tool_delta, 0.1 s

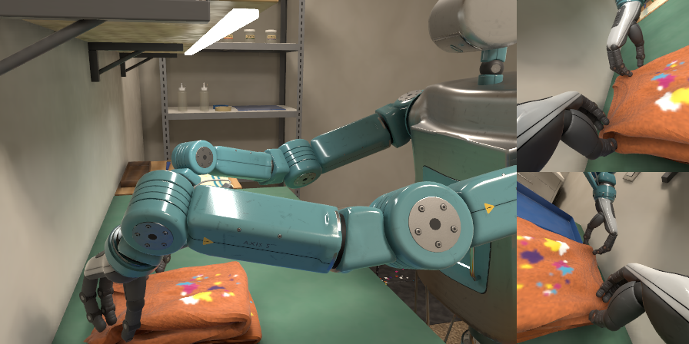R -187 342 672, -9 98 -15, -55 -17 -82, 26, tips 15 27 124, 21 67 126, 4 68 125. L -189 333 496, -5 100 4, 81 6 -58, 27, tips 15 -26 124, 21 -68 125, 4 -68 125. Base. Camera 414, 0 24 97, 100 0 0

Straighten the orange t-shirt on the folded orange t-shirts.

R500500498500500500501t500500500i500500500m500500500 L498501499500500500501t500500500i500500500m500499500 B500500500
